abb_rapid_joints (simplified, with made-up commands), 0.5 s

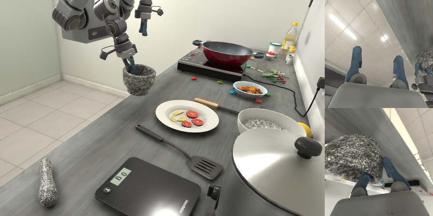R joints 148 -9 -31 118 -39 -16 115, 402 -271 137, 32 15 -94, -85 49 -21, 14. L joints 147 1 67 98 53 -53 53, 311 -10 241, -1 -5 -100, 62 -78 4, 72. Torso joints 595. Base. Camera 846 -1065 468, -31 82 -48, 91 40 10
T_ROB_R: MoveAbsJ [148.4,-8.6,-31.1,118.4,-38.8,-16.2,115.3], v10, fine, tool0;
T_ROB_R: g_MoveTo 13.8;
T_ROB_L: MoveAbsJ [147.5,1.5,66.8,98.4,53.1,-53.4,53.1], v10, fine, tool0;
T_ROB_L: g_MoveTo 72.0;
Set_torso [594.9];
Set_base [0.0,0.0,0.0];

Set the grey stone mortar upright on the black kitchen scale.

T_ROB_R: MoveAbsJ [149.1,-9.1,-31.4,119.1,-38.6,-15.3,114.8], v150, fine, tool0;
T_ROB_R: g_MoveTo 0.0;
T_ROB_L: MoveAbsJ [147.4,1.2,66.8,98.0,53.0,-53.4,53.1], v150, fine, tool0;
Set_base [21.7,-62.3,0.0];
